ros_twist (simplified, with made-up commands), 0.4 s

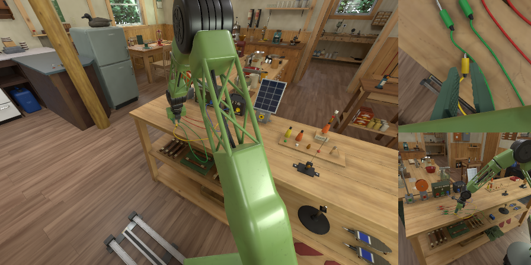R 886 254 915, 34 9 -94, 25 -97 0, 19. Base. Head -6 38. Camera 26 187 1502, 78 -8 -62, -10 -100 0

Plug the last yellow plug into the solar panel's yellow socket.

twist: {linear: {x: 0.009, y: 0.004, z: -0.045}, angular: {x: -0.01, y: 0.05, z: -0.60}}
gripper: {position: 0.019}
cmd_vel: {linear: {x: 0.000, y: 0.000}, angular: {z: 0.000}}
head: {pan: 0.00, tilt: 0.00}
